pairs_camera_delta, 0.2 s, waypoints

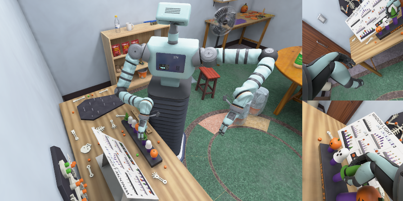R -49 223 1044, 2 77 64, -36 60 -71, 25, tips 13 19 104, 20 57 105, 5 56 103. L 387 156 896, 1 76 65, 62 -52 59, 45, tips 13 -10 104, 20 -68 106, 5 -68 105. Base. Camera 957, -2 -76 -65

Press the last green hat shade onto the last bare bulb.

R: position x=+0 y=+0 z=+3 rotation rx=+0.7 ry=+0.3 rz=+0.3 grip=+18 thumb thumb_x=+0 thumb_y=-10 thumb_z=+0 index index_x=+0 index_y=+13 index_z=+1 middle middle_x=+0 middle_y=+13 middle_z=+1 | L: grip=+1 thumb thumb_x=+0 thumb_y=+0 thumb_z=+0 index index_x=+0 index_y=+0 index_z=+0 middle middle_x=+0 middle_y=+0 middle_z=+0 | base forward=+0 left=+0 turn_left=+0.1
